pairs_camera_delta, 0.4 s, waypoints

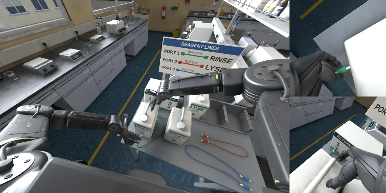R 50 60 615, -31 81 50, 18 -47 87, 66, tips 13 0 104, 20 79 106, 5 79 105, -8 34 56, -18 33 50. L -36 267 597, 91 39 14, 39 -68 -62, 9, tips 13 -29 104, 21 -51 106, 5 -50 105, -9 -37 47, -18 -35 42. Base. Camera 687, 0 -66 -75

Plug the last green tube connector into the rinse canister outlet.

R: position x=-4 y=+8 z=-4 rotation rx=+0.1 ry=+0.0 rz=+0.0 grip=+1 thumb thumb_x=+0 thumb_y=-1 thumb_z=+1 index index_x=+0 index_y=+0 index_z=+0 middle middle_x=+0 middle_y=+0 middle_z=+0 ring ring_x=+0 ring_y=+0 ring_z=+0 little little_x=+0 little_y=+0 little_z=+0 | L: position x=+3 y=-1 z=+13 rotation rx=-1.4 ry=+0.5 rz=+0.9 grip=-9 thumb thumb_x=+2 thumb_y=-16 thumb_z=-5 index index_x=-2 index_y=+10 index_z=-3 middle middle_x=-1 middle_y=+8 middle_z=-3 ring ring_x=+0 ring_y=+0 ring_z=+0 little little_x=+1 little_y=+1 little_z=+1 | base forward=+0 left=+0 turn_left=+0.0
